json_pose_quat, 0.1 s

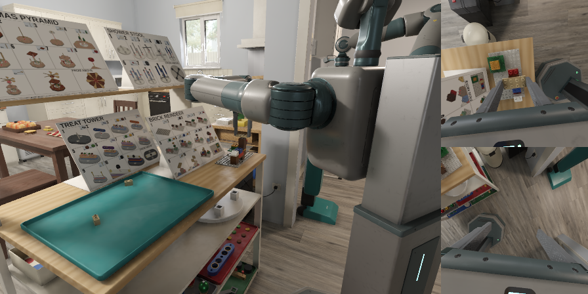R 460 -390 305, 0 0 -100, 0 -100 0, 128. L 655 41 139, 0 0 -100, -80 -60 0, 63. Base. Camera -431 671 458, 87 -40 -30, -42 -91 -1
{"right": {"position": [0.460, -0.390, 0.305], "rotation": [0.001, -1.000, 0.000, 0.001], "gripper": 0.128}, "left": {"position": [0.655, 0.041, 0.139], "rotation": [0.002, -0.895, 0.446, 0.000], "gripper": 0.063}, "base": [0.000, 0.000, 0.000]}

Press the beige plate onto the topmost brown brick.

{"right": {"rotation": [0.000, -1.000, 0.000, 0.001]}, "left": {"position": [0.655, 0.041, 0.134], "rotation": [0.002, -0.894, 0.448, 0.001], "gripper": 0.053}}
